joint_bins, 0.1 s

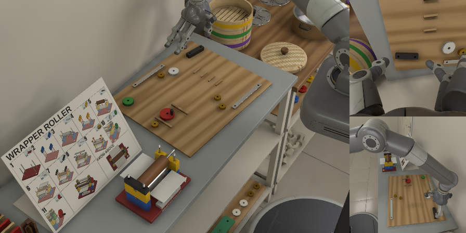R joints 26 67 5 60 -22 63 -105, 710 -278 92, 0 1 -100, 38 93 1, 97, tips 0 -61 176, 30 125 157, 0 59 178, -30 124 157. Torso joints 912. Base. Camera -48 1265 1397, 34 -61 -71, -88 -47 -2

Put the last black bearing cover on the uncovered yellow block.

129 131 128 126 128 127 127 163 128 128 128 128 128 128 128 128 128 128 128 128 128 128 128 128
